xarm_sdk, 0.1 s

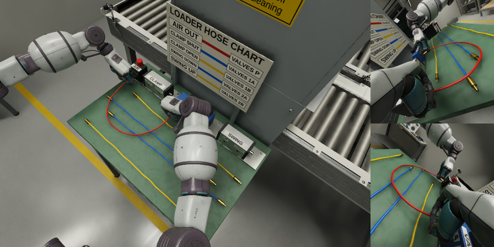R 861 40 894, 13 10 -99, 8 99 11, 0, tips 24 46 134, 28 62 135, 9 56 78. L 861 339 889, 11 -9 -99, -18 98 -10, 0, tips 24 -50 133, 28 -65 135, 8 -56 78. Base. Camera 461 -324 1746, 42 29 -86, 65 -76 6
right.set_servo_cartesian([860.9, 40.4, 894.2, 173.8, 7.2, 174.5])
right.set_gripper_position(0)
right.move_thumb(23.8, 45.9, 133.6)
right.move_index(28.2, 62.1, 135.2)
right.move_middle(8.6, 56.1, 78.4)
left.set_servo_cartesian([860.7, 338.8, 889.4, -174.0, 5.1, -169.2])
left.set_gripper_position(0)
left.move_thumb(23.7, -50.1, 133.1)
left.move_index(27.8, -64.9, 135.2)
left.move_middle(8.4, -56.4, 78.2)
base.move(0.0, 0.0, 0.0)

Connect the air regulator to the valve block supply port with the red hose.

right.set_servo_cartesian([860.7, 40.3, 894.6, 173.8, 7.2, 174.5])
right.move_thumb(25.8, 55.1, 129.4)
right.move_index(30.5, 53.7, 129.9)
right.move_middle(8.6, 56.3, 78.0)
left.set_servo_cartesian([862.9, 338.5, 888.5, -174.3, 3.8, -167.8])
left.move_thumb(25.1, -58.4, 128.7)
left.move_index(29.2, -56.6, 130.7)
left.move_middle(8.4, -56.4, 78.4)
